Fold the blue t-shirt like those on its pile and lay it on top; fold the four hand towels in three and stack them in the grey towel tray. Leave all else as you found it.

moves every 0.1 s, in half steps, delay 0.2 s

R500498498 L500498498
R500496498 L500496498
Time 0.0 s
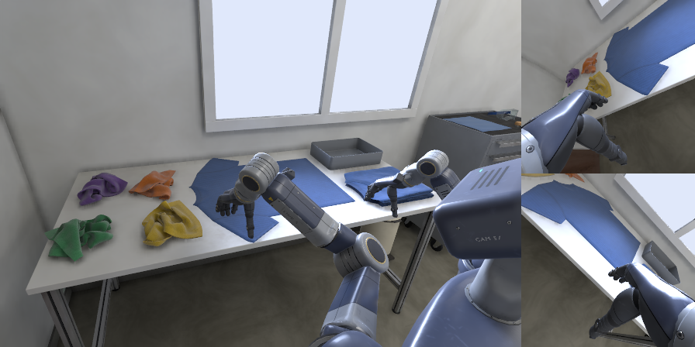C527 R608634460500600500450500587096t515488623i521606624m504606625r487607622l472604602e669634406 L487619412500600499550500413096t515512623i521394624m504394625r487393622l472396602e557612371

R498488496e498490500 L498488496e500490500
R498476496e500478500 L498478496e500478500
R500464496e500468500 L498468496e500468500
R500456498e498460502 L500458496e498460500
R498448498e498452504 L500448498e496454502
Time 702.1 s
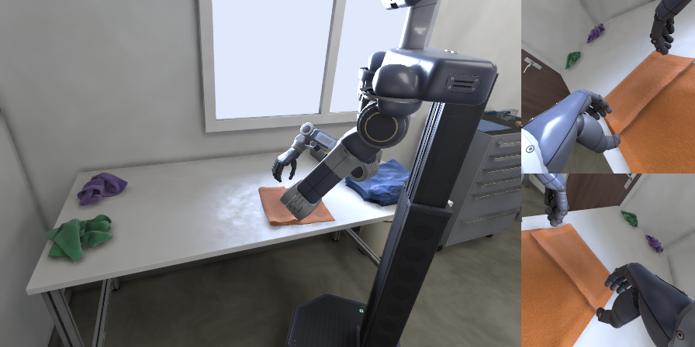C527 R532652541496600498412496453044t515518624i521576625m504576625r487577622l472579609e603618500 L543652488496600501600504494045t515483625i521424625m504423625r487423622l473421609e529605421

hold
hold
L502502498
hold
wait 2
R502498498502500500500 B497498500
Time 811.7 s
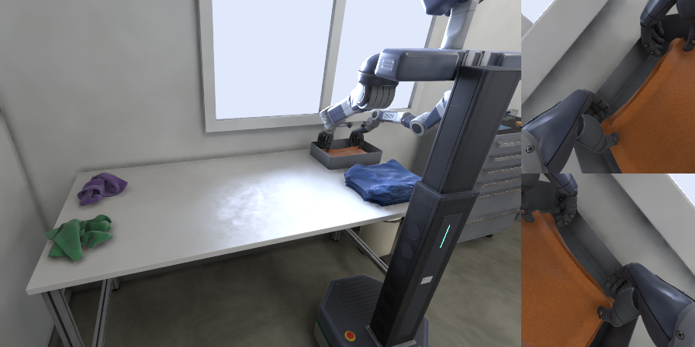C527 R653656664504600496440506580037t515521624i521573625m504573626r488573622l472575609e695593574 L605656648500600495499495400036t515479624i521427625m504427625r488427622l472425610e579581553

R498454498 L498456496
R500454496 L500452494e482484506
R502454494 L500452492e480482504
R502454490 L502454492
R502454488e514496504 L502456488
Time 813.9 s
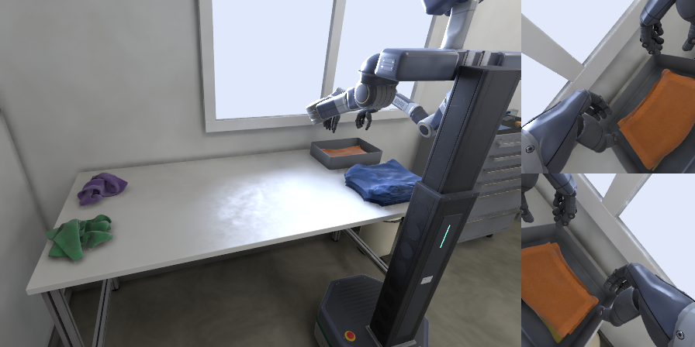C527 R655624657504600496440506580037t515521624i521573625m504573626r488572622l472575609e704594572 L607624641500600495499495400036t515479624i521427625m504427625r488427622l472425610e564576550

hold
R488502488500502502500t500496500i500504500m500503500r500504500l500504500 L486500490500502500500t500504500i500496500m500496500r500496500l500496500
R472506478502506502500 L470504484502504500500
R455508469504508502500m500503500 L456510479504506500500e464510475
R445508461504508502500 L444512473504506500500
R437512455504510502500 L435512469504506500500
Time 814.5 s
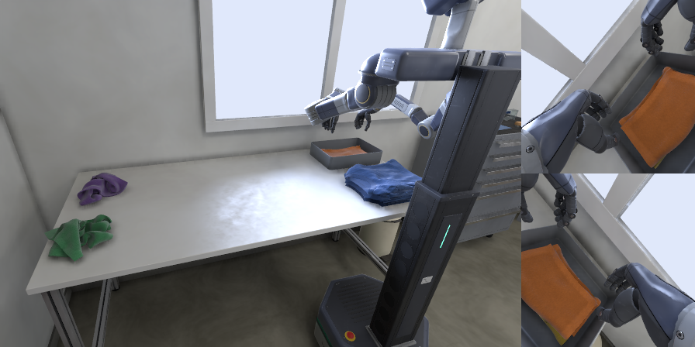C527 R651626654502600497442504581043t515518624i521576626m504576626r488576622l472578609e702597570 L603626639500600496497496400043t515482624i521424625m504424625r488424622l472421610e559578546

R433516451504510502500 L433514469504508500500
R433516451504510502500 L431514469504508500500
R435514453504512502500 L431516467504508500500
R439514455504510502500 L435514469504508500500e467512453
R443512459502508504500 L442512473504506500500e473508460
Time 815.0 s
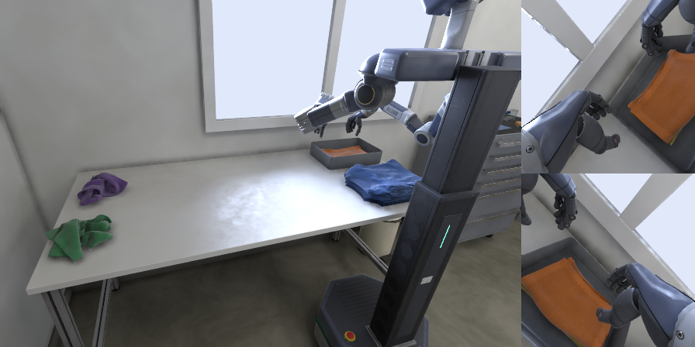C527 R634630642500600500450500587044t515517624i521577626m504577626r488576622l472579609e696603563 L585629632500600500490500401044t515482624i521424625m504423625r488423622l472421610e548584532

R455510469502508502500 L456510479502504500500e482506470
R470508476502506502500 L470508484502504500500
R486504486 L484502490
hold
R502498498500500500500
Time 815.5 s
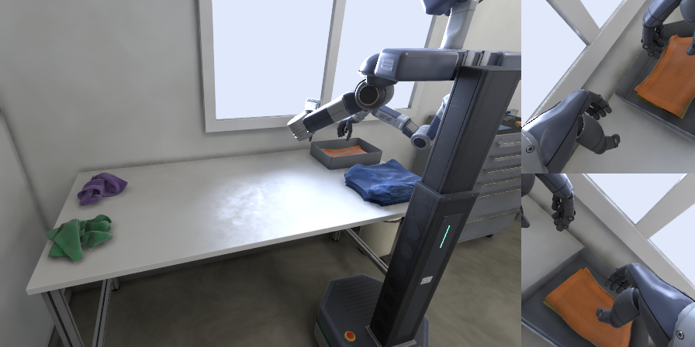C527 R621633633498600502457497590044t515517624i521577626m504577626r488576622l472579609e692605560 L572633626500600503485503401044t515482624i521424625m504423625r488423622l472421610e543586524

hold
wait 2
R502498500
hold
R502500500
hold
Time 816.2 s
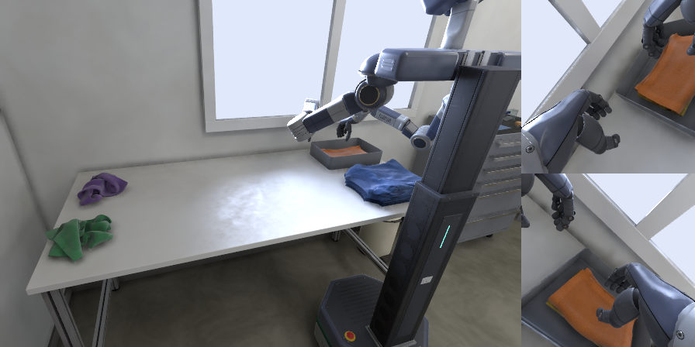C527 R621633633498600502457497590044t515517624i521577626m504577626r488576622l472579609e692605560 L572632626500600503485503401044t515482624i521424625m504423625r488423622l472421610e543586524

hold
R502498498
B500502501
B499508502
B499516504
B498524506
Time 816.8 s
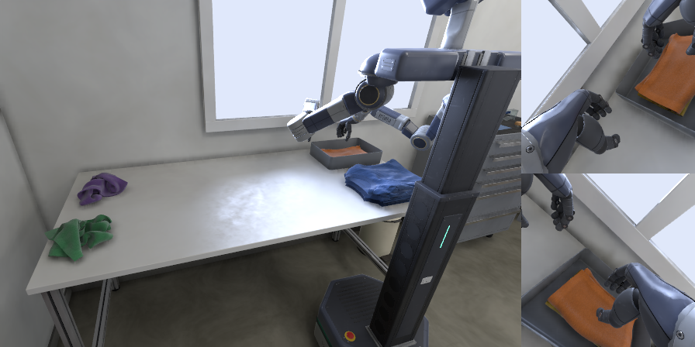C527 R621633633498600502457497590044t515517624i521577626m504577626r488576622l472579609e690605560 L571632626500600503485503401044t515482624i521424625m504423625r488423622l472421610e541586523

B498531508
B497538510
B497544512
B497550513
B496555514
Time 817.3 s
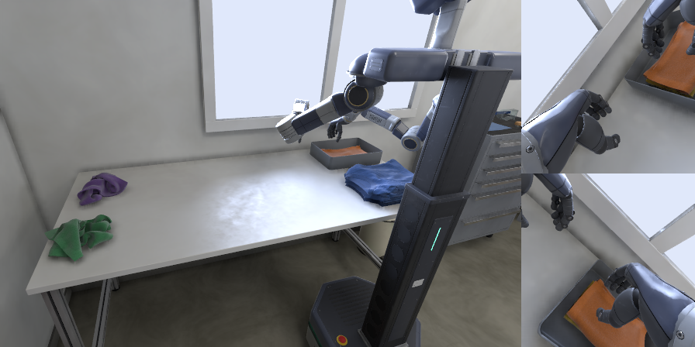C527 R601633627498600502454497589044t515517624i521577625m504577626r488576622l472579609e670605555 L552632617500600503488503401044t515482624i521424625m504423625r488423622l472421610e523586513

B495559515
B495562516
B496564517
B495565517
B495564517
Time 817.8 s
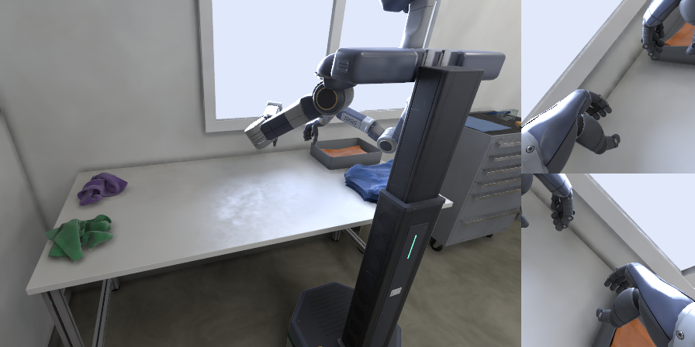C527 R563633612498600502449497586044t515517624i521577626m504577626r488576622l472579609e635605544 L514632600500600503494503400044t515482624i521424625m504423625r488423622l472421610e490586494

B495563517
B496562517
B496559516
B496555514
B496550513
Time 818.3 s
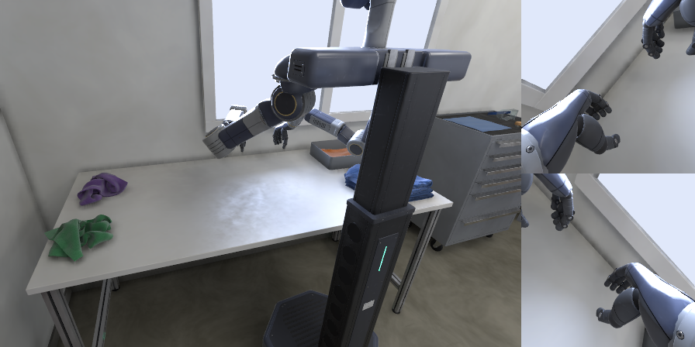C527 R521633594498600502443497582044t515517624i521577625m504577626r488576622l472579609e599605531 L474632579500600503500503400044t515482624i521423625m504423625r488423622l472421610e458586471

B497545512
L506498500 B497538510
B498531508
B498524506
B499516504
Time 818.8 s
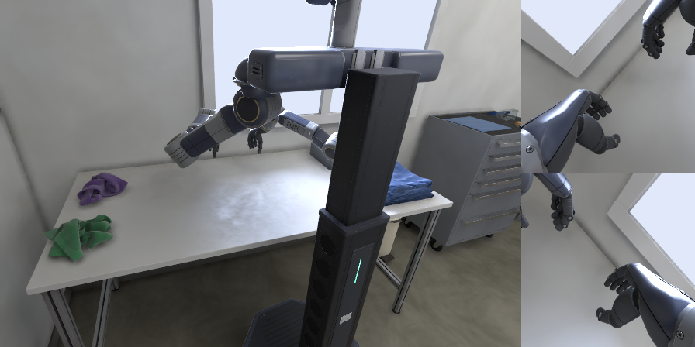C527 R493633579498600502440497580044t515517624i521577626m504577626r488576622l472579609e575605521 L446633561500600503505503400044t515482624i521424625m504423625r488423622l472421610e437586455

B500508502
B501504501
B502508502
B503516504
B505525507
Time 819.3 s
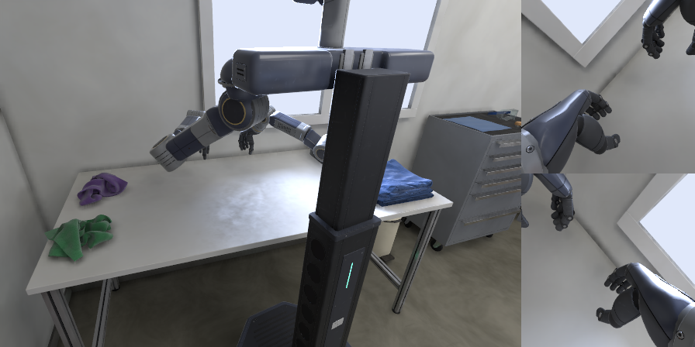C527 R486633576498600502439497579044t515517624i521577626m504577626r488576622l472579609e569605518 L439632557499600503506503400044t515482624i521423625m504423625r488423622l472421610e431586452

B507533509
B509540511
B510547512
B511552513
B512556514
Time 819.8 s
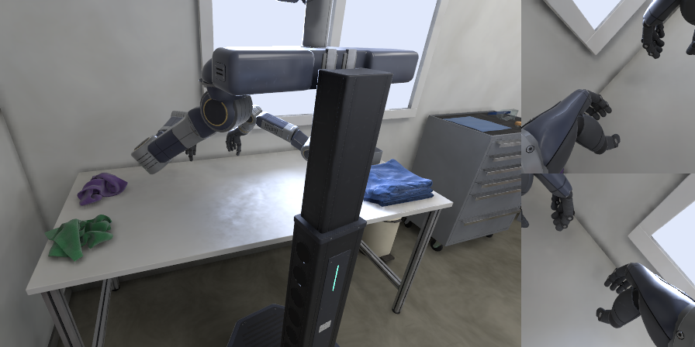C527 R465633569498600502436497577044t515517624i521577626m504577626r488576622l472579609e547605514 L418633549499600503509503400044t515482624i521423625m504423625r488423622l472421610e412586442

B513559516
B513562517
B513564517
B513564517
B514563517
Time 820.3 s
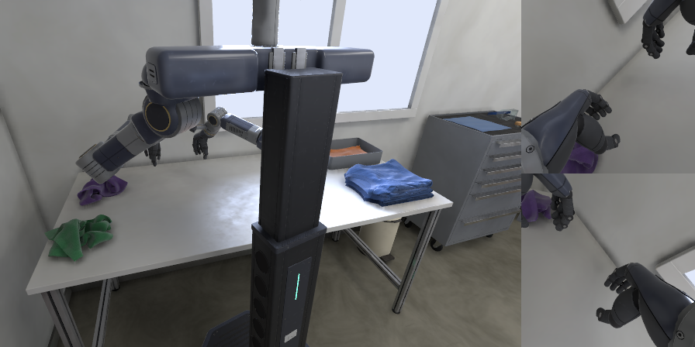C527 R425633554498600502432497573044t515517624i521577626m504577626r488576622l472579609e510605504 L380633532499600503515503401044t515482624i521423625m504423625r488423622l472421610e379586424

B513562516
B512559515
B512555515
B511550514
B510545512
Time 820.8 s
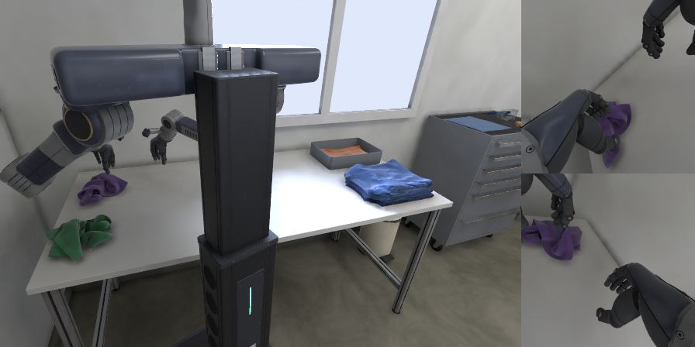C527 R384633536498600502427497569044t515517624i521577626m504577626r488576622l472579609e473605492 L341633511499600503521503402044t515482624i521423625m504423625r488423622l472421610e348586404

B508538510
B507531508
B505524506
B503516504
B502507502
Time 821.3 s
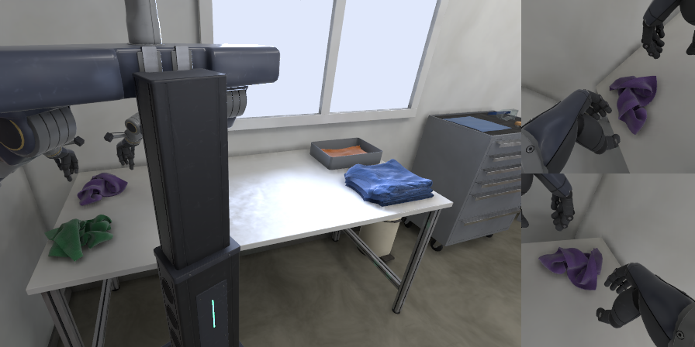C527 R359633524498600502425497566044t515517624i521577626m504577626r488576622l472579609e452605483 L316633497499600503525503403044t515482624i521423625m504423625r488423622l472421610e329586391

hold
hold
hold
hold
hold
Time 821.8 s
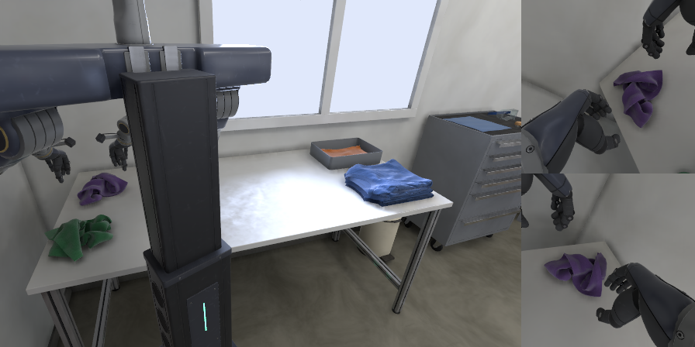C527 R357633522497600501424497565044t515517624i521577625m504577626r488576622l472579609e450605483 L314632495499600503525503403044t515482624i521423625m504423625r488423622l472421610e328586390

hold
hold
hold
hold
B501497494
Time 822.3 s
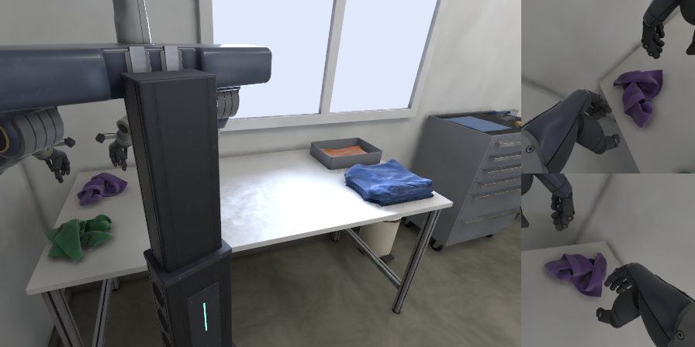C527 R356633522498600502424497565044t515517624i521577626m504577626r488576622l472579609e450605483 L313633495499600503525503403044t515482624i521423625m504423625r488423622l472421610e328586390

B502490482
B504480466
B506471452
B507465440
B507462434
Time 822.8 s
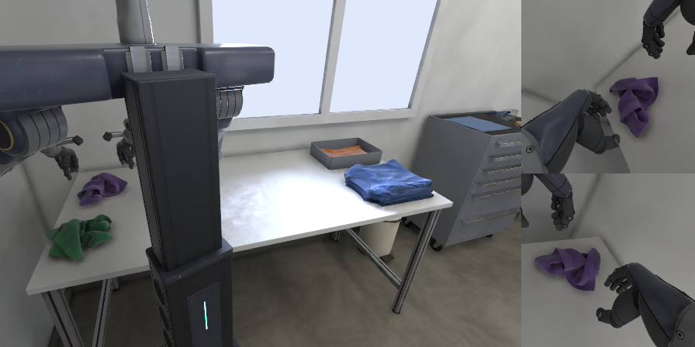C527 R368632532498600502429497571044t515517624i521577626m504577626r488576622l472579609e463605488 L324633508500600503518503402044t515482624i521424625m504423625r488423622l472421610e333586407

B507460431
B506461434
B506465440
B505472450
B504479462
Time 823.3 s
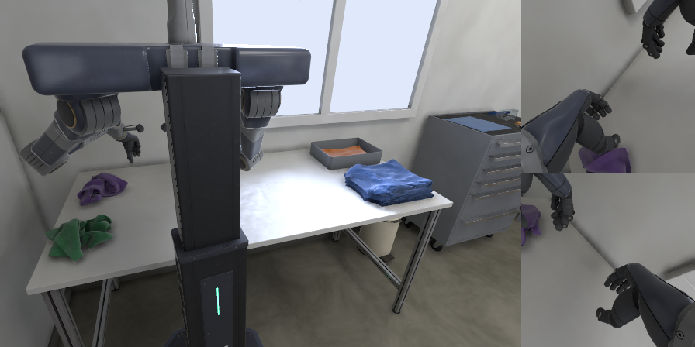C527 R421633562498600502449497586044t515517624i521577626m504577626r488576622l472579609e500605495 L372633550500600503493503400044t515482624i521423625m504423625r488423622l472421610e354586449

B502488478
hold
hold
hold
hold
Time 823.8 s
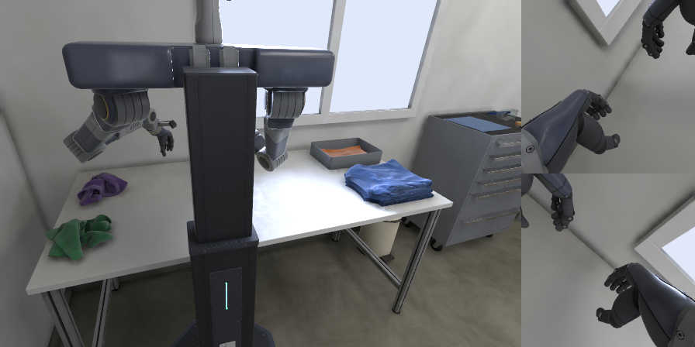C527 R442633569498600502458497591044t515517624i521577625m504577626r488576622l472579609e511605495 L392632562500600503484503401044t515482624i521423625m504423625r488423622l472421610e362586460

hold
hold
hold
hold
hold
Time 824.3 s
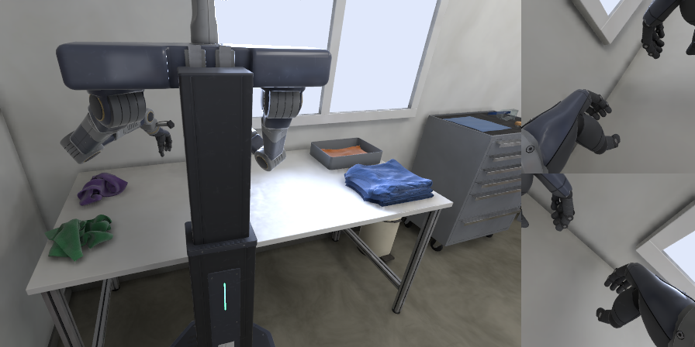C527 R442633569498600502458497591044t515517624i521577625m504577626r488576622l472579609e511605495 L392633562500600503484503401044t515482624i521423625m504423625r488423622l472421610e362586460

hold
R506498496500498500500 L498498494500494500500
R512496492500496500500 L496498488500486500500
R518496488500496500500 L492500482500476500500
R522494484502494500500 L488500478500470500500
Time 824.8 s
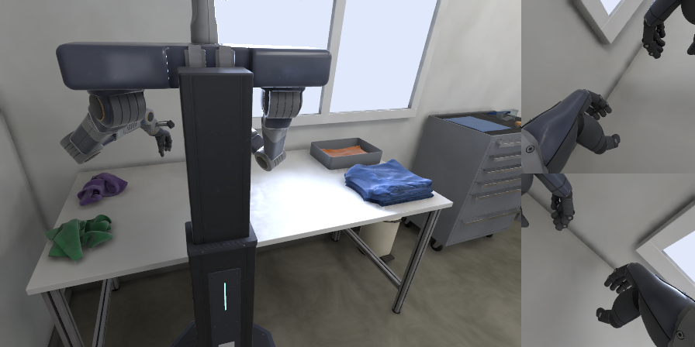C527 R442633568499600502457497590044t515517624i521577625m504577626r488576622l472579609e512605494 L391632561500600503487503401044t515482624i521423625m504423625r488423622l472421610e362587459

R522494482502492500500 L484500476502466500500
R522494482500492502500 L482500476502464502500
R522496482500492502500 L482500476500464502500
R522494482500492500500 L482502476500464500500e508512492
R520494480500492500500 L484504478500464500500e508512494
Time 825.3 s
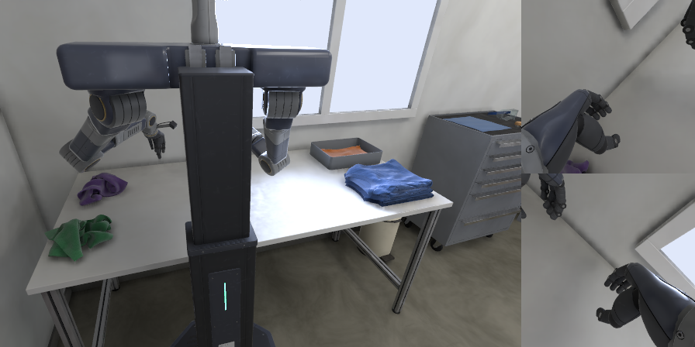C527 R447631564497600503451496587044t515517624i521577625m504577626r488576622l472579609e516609489 L387633555499600504517504402044t515482624i521423625m504423625r488423622l472421610e364592454

R518494482500492500500 L484504478500464500500e512512496
R518496482500492500500 L484502478500464500500e512512498
R516494482502492500500 L482502480500464502500
R514496480500492500500 L482504482500464502500
R514496480500492500500 L480504482500464500500
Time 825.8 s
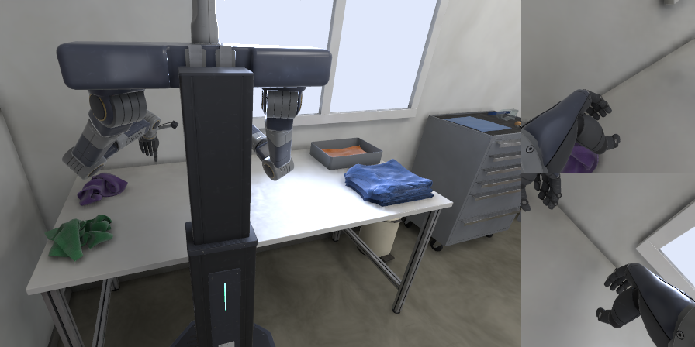C527 R452630560497600503444496583044t515517624i521577625m504577626r488576622l472579609e519611484 L381634549498600504550504414044t515482624i521423625m504423625r488423622l472421610e366596452

R514494480500492500500 L480506482500464500500
R512496480500492500500 L480506484500464500500
R510496480500492500500 L478506486502462502500
R510496480500492500500 L478506488502462502500e508496518
R510494480502492502500 L480506488500464502500
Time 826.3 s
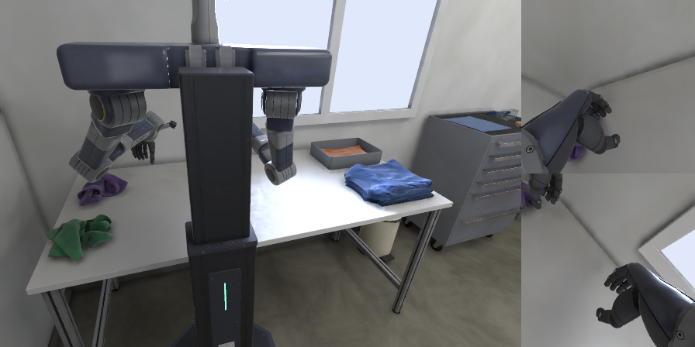C527 R455629555497600504438495578044t515517624i521577625m504577626r488576622l472579609e520613479 L375636545496600503577505436044t515482624i521423625m504423625r488423622l472421610e370599453

R508494480502492502500 L480508488500464502500
R506496480502492500500 L478510490500464502500
R506496480502492500500 L478512490500464502500
R504496480500492502500 L478512490500464502500
R502494480500492502500 L478514490500464502500
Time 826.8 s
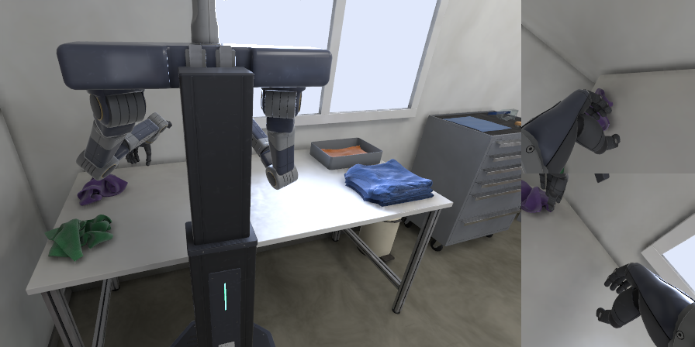C527 R457628550496600505432494573044t515517624i521577625m504577626r488576622l472579609e521614474 L369638543494600502594506467044t515482624i521423625m504423625r488423622l472421610e373598458

R502496480502492502500 L478518490500464502500
R502496478502492502500 L478518490500464502500
R500496478500492502500 L480518490500464502500
R500496478500492502500 L480520490500464504500e510486530
R498496480502492500500 L480520492500466504500
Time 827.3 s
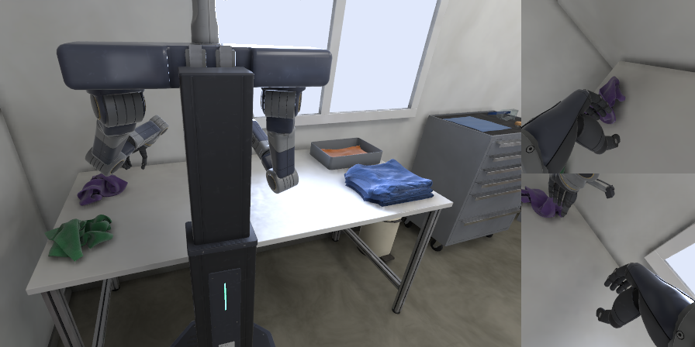C527 R458627544494600506427491568044t515517624i521577626m504577626r488576622l472579609e521616470 L363643540492600499600508501044t515482624i521423625m504423625r488423622l472421610e378597464

R496496482502492500500 L480516492500470502500
R498496484500494502500 L484512494500476500500
R500498488500496502500 L490510494500482500500
R500498494 L496504496502490502500
L500500498
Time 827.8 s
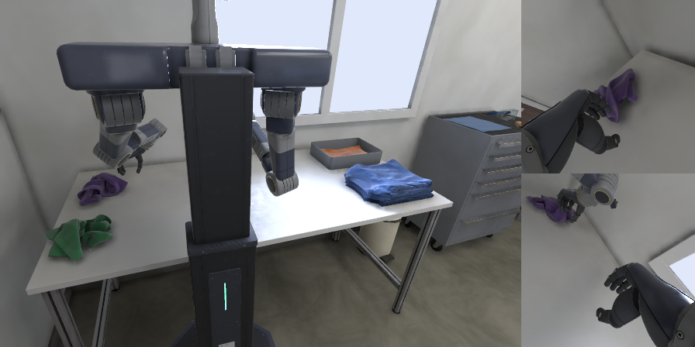C527 R457626540492600506423490563044t515517624i521577625m504577626r488576622l472579609e520616467 L357648538491600496595510529044t515482624i521423625m504423625r488423622l472421610e380594470

L500498498500500500500
L500498498
hold
hold
L502498498
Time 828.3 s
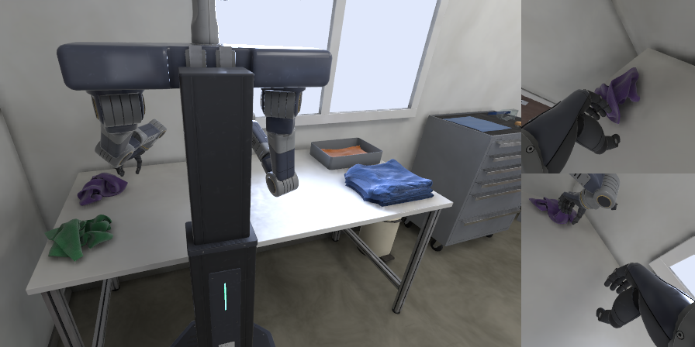C527 R456626540492600506422490562044t515517624i521577625m504577626r488576622l472579609e520616467 L357649538490599497594510532044t515482624i521423625m504423625r488423622l472421610e380593471

R502500498 L504498500
hold
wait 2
R502498498 L500500496498500504500t500509500i500492500m500492500r500492500l500492500
L500498496498502510500i500491500m500491500r500491500l501493500
L500498496496502516500
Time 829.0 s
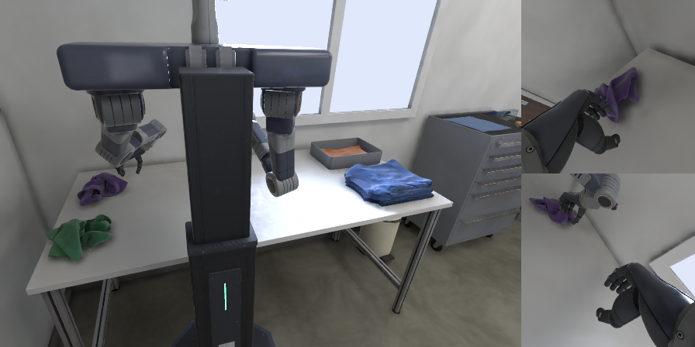C527 R457626540492600506422490562044t515517624i521577625m504577626r488576622l472579609e520616467 L357649538489599496594511531048t515485624i521421625m504421625r488421622l472418610e381593471

L502498496494502520500l500498500
L500498496492502522500
L500500496492502522500
L498500494494504524500
L498498494494504524500
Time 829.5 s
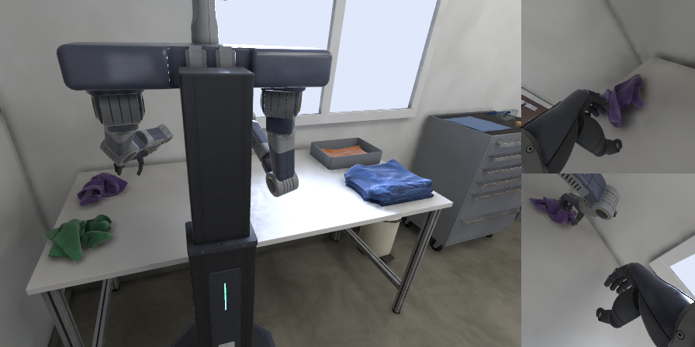C527 R457626540492599506423490562044t515517624i521577626m504577626r488576622l472579609e520616467 L356649538471595491591530528062t515491624i521415625m504415625r488414622l472412610e385593474

L500500494492502522500
L500498494494502522500
L500498496496502518500
L500500496496500512500
hold
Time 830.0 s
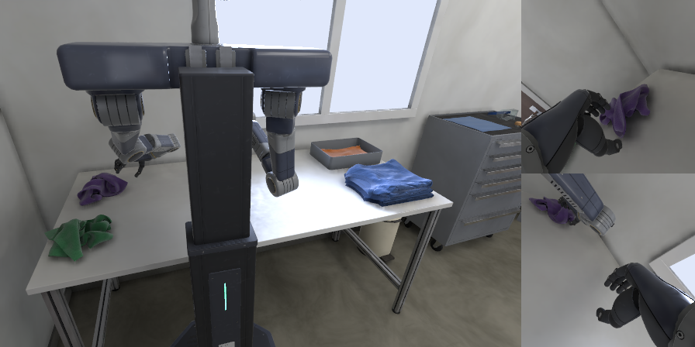C527 R457626540492599506423490562044t515517624i521577626m504577626r488576622l472579609e520616467 L355649537452587487583550524062t515491624i521415625m504415625r488414622l472412610e390592477

hold
hold
R500504498 L500502496
R500518498e504516504 L500516498e500514502
R500534498e504534506 L502532498e500532504
R500542498e502542504 L502542498e502542504
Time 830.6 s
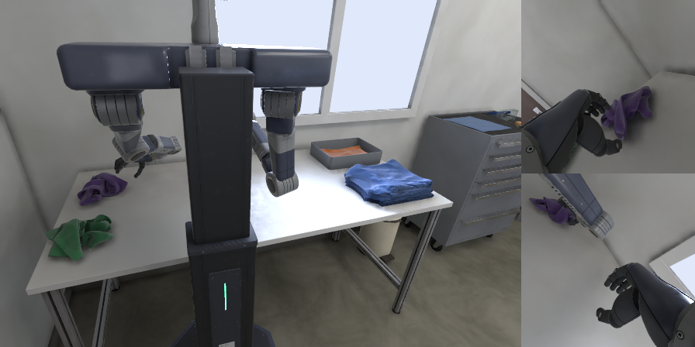C527 R457627540492599506422490562044t515517624i521577626m504577626r488576622l472579609e521618467 L355649537450585486582552523062t515491624i521415625m504415625r488414622l472412610e391593478

R500542498e500542502 L500544498e504540504
R502538498e500540504 L500538498e500540502
R502524498e500530506 L500522498e498530500
Le500512500
hold
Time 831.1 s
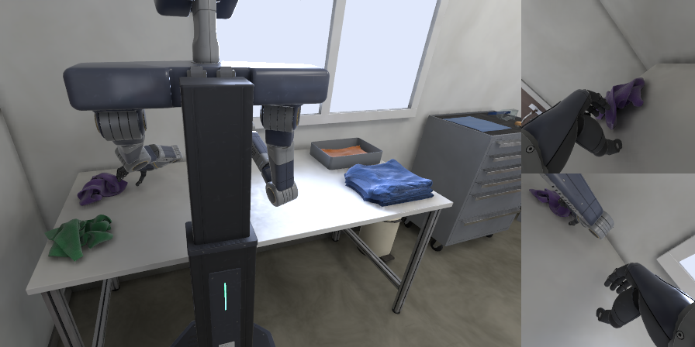C527 R457639540492600506423490562044t515517624i521577625m504577626r488576622l472579609e521629467 L355661537450585486582552523062t515491624i521415625m504415625r488414622l472412610e391604478

hold
hold
hold
L498500496504500502500
R500500498 L494500494508500504500
L490500492514498506500
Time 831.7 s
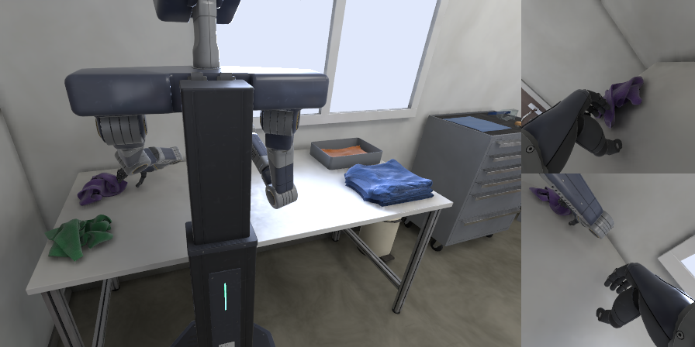C527 R457639540492599506423490562044t515517624i521577625m504577626r488576622l472579609e521629467 L355661537450585486582552523062t515491624i521415625m504415625r488414622l472412610e390605477

L488500492518498508500
L486500492520498508500
L486500492520496508500
L486502490520496508500
L484502492520498508500
